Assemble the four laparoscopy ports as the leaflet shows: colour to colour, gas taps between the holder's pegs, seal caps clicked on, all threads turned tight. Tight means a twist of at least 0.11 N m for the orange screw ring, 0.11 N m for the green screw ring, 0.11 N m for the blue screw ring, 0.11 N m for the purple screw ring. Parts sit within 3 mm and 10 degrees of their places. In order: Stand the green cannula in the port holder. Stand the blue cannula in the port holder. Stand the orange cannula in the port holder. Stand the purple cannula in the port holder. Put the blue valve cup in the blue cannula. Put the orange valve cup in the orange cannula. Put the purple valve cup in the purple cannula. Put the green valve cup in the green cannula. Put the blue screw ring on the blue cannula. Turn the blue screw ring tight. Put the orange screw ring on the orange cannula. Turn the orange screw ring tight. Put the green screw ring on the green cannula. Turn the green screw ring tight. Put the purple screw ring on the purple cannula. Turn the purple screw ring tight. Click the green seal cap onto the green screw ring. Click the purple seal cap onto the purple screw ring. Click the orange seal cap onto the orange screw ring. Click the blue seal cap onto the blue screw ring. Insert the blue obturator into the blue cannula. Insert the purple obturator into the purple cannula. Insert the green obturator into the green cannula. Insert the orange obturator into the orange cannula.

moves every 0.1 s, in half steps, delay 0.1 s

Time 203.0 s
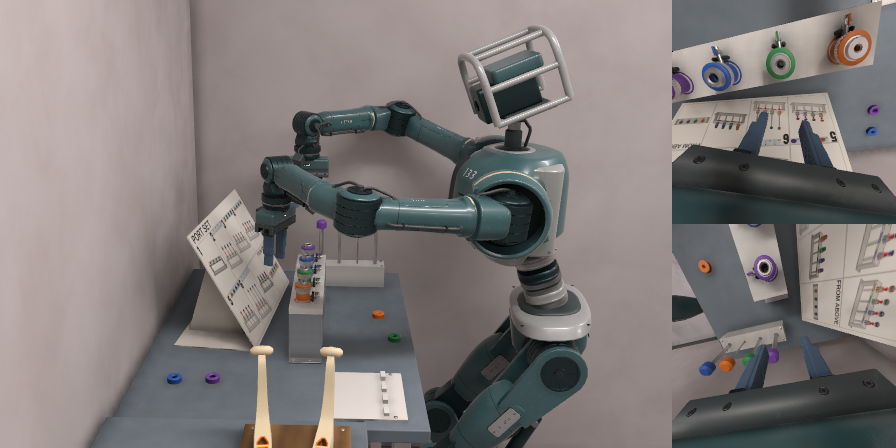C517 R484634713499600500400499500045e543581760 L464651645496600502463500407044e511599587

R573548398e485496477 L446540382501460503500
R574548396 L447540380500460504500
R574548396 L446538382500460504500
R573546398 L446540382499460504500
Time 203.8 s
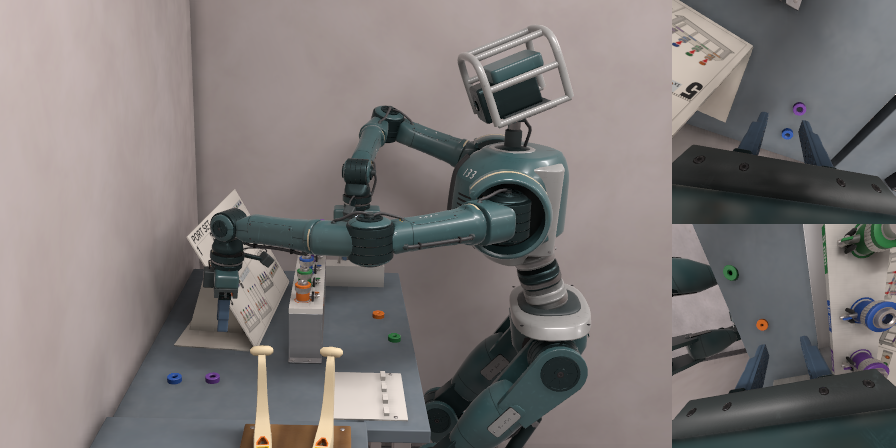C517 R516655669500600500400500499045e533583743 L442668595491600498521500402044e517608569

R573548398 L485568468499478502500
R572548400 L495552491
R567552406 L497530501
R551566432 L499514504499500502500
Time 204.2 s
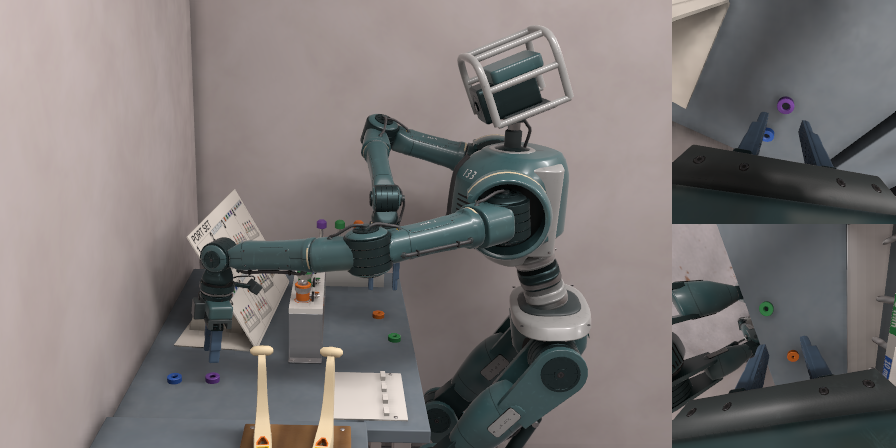C517 R531666648500600501400500499045e528585721 L439680588491600497534500406044e517614572

R526574463
R510560485
R504538495
R500518500
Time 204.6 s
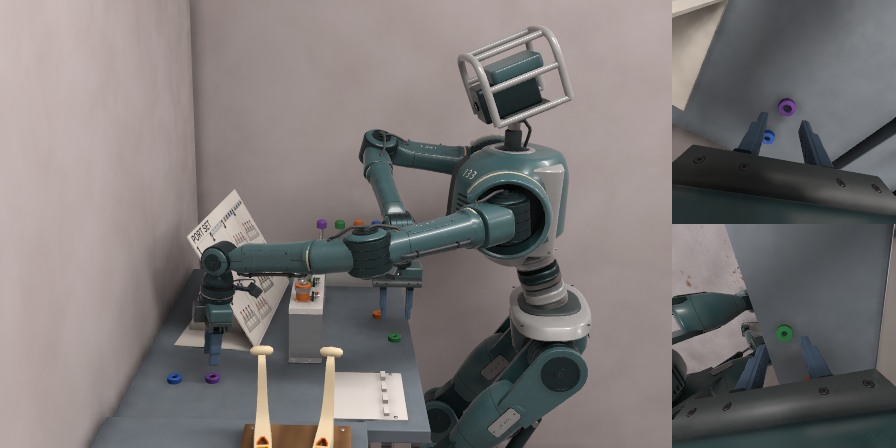C517 R536679640500600500400500500045e527593708 L439682588490599497534500406044e517615572

R497506501
hold
hold
hold
hold
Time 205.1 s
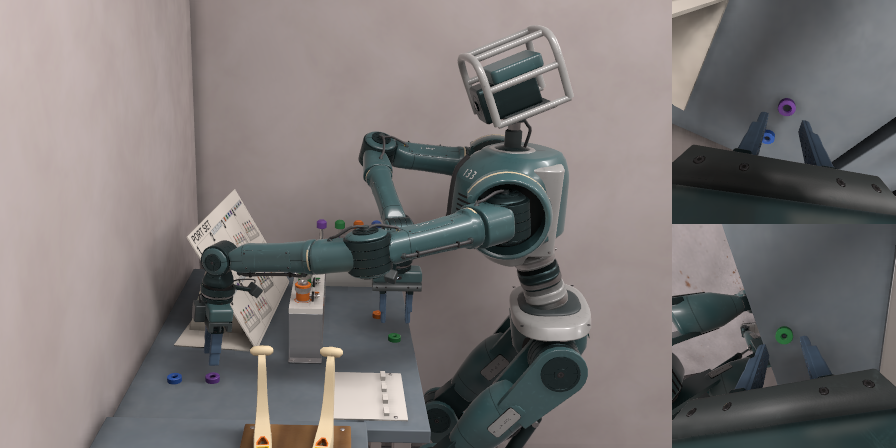C517 R536681640500600500400500499045e527594708 L439681588490599497534500406044e517615572

hold
R502518501
R502536501
R503548499
R501546498
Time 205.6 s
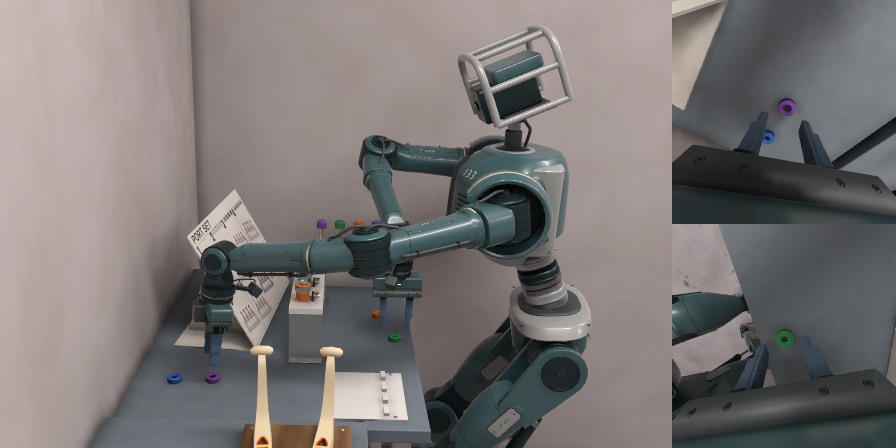C517 R537686640500600500400500499045e526597707 L439681588490599497534500406044e517615572

R500534500
R500518500
R500508500
hold
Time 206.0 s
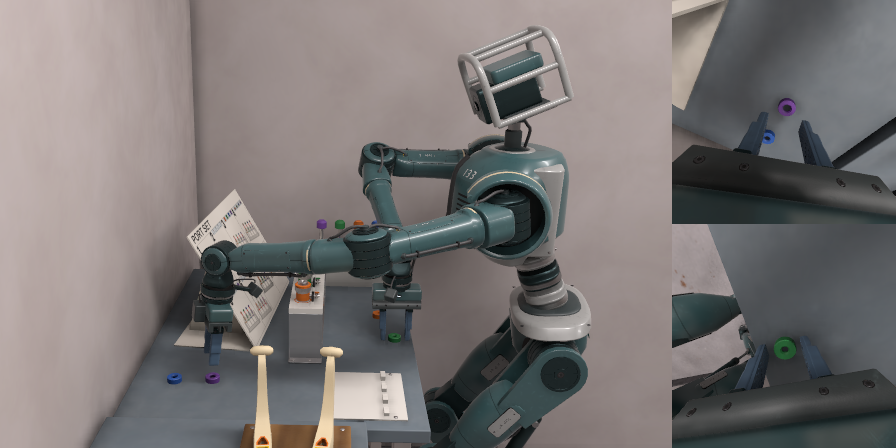C517 R537692640500600500400500499045e526601706 L439681588490599497534500406044e517615572

hold
hold
R500500500500500500473
hold
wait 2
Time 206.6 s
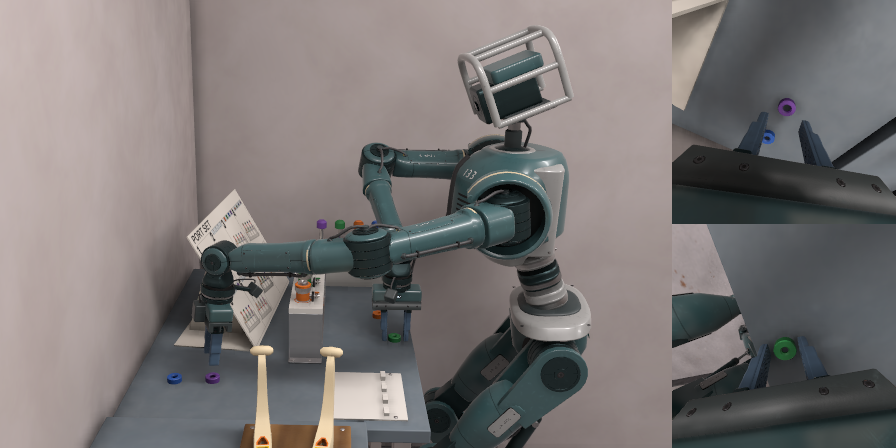C517 R537692640500600500400500499034e526601706 L439681588490599497534500406044e517615572

hold
hold
R500494500
R500482500
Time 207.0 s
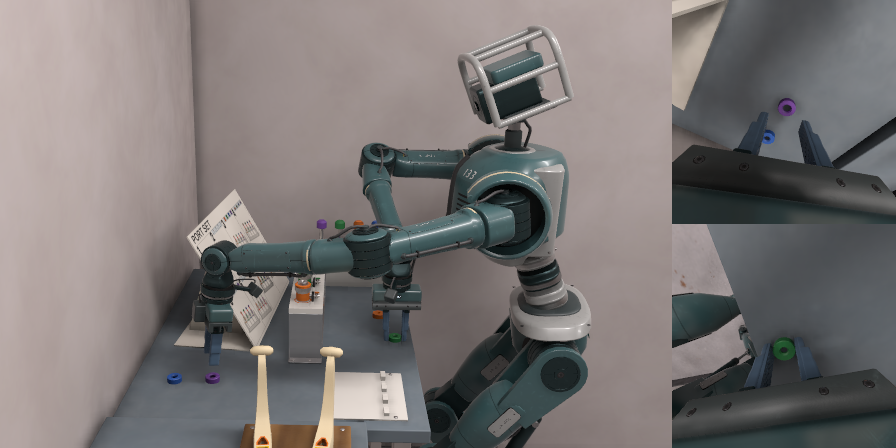C517 R537692640500600500400500499030e526601706 L439681588490599497534500406044e517615572

R494462500
R485440500
R464424505
R436414509
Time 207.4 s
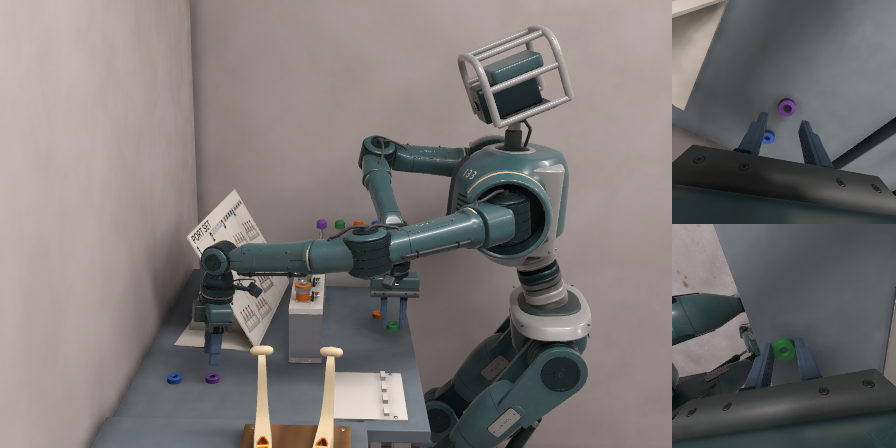C517 R534682641500600500400500499030e526597708 L439681588490599497534500406044e517615572

R416410512
R405406512
R406408510
R403406511
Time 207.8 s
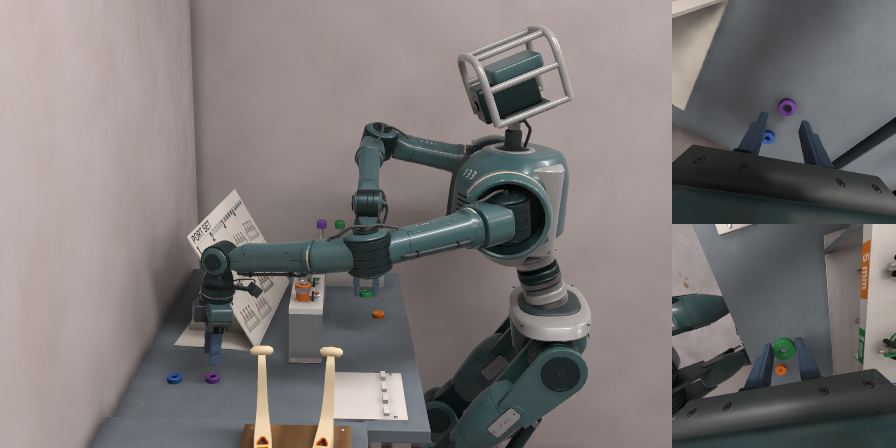C517 R516663643500600500400500499030e527589714 L439681588490599497534500406044e517615572

R403408511
R403408511
R406416510
R406430510500500500500
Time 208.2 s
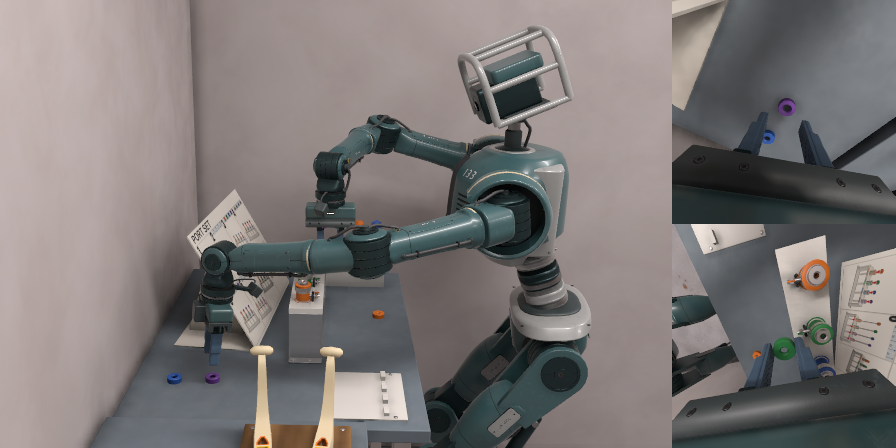C517 R496642645500600500400500499030e528584714 L439681588490599497534500406044e517615572

R428468508
R461516506
R488540502
R497528501
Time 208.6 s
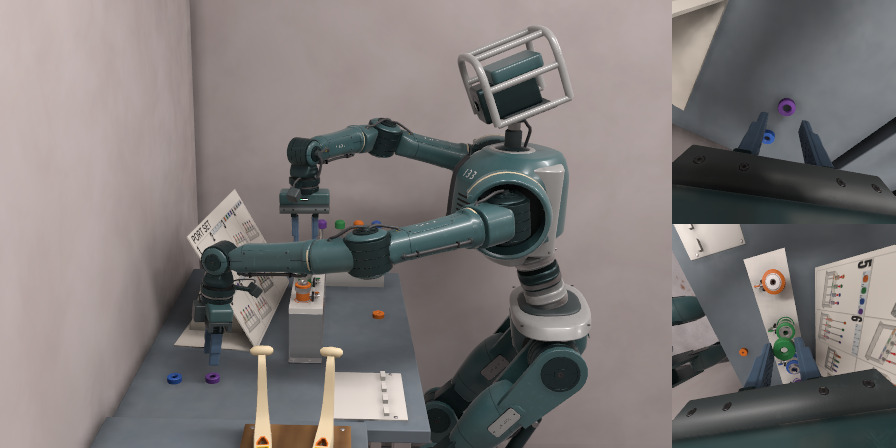C517 R484639646501600500400501499030e529585706 L439681588490599497534500406044e517615572

R498512499
R500504500
hold
hold
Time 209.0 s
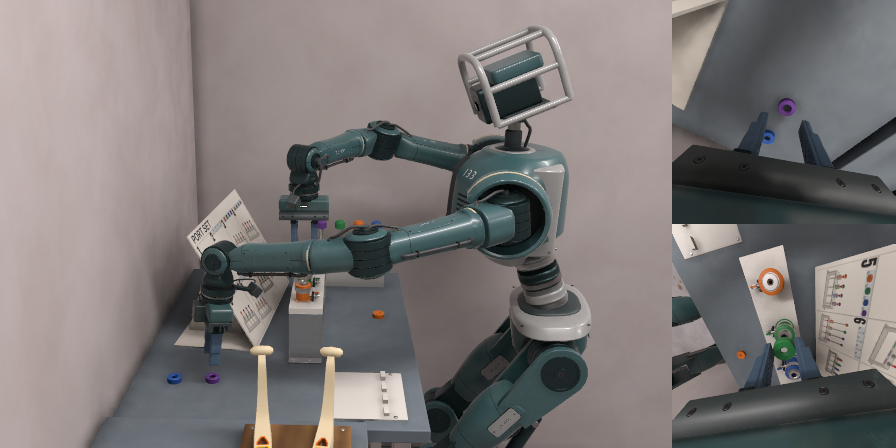C517 R483641646500600500400500499030e528587707 L439681588490599497534500406044e517615572

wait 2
R500518500
R500536500
R500538500
R499530502
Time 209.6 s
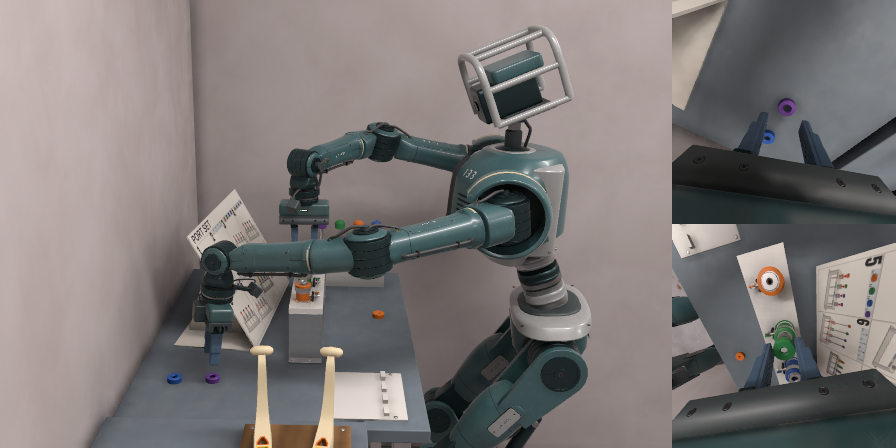C517 R483645646500600500400500499030e528589707 L439681588490599497534500406044e517615572

R500524500
R500522500e500502500
R502520501
R500518500
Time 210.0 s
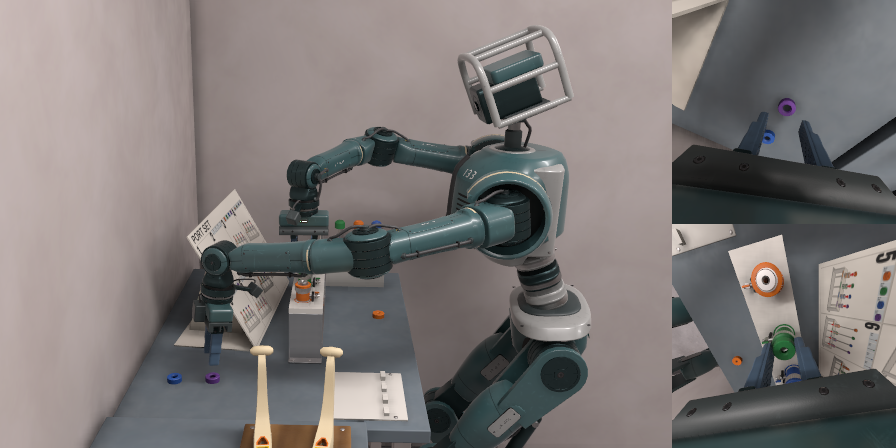C517 R483651647500600500400500500030e527591707 L439681588490599497534500406044e517615572

R500522500
R500526500
R500528500
hold
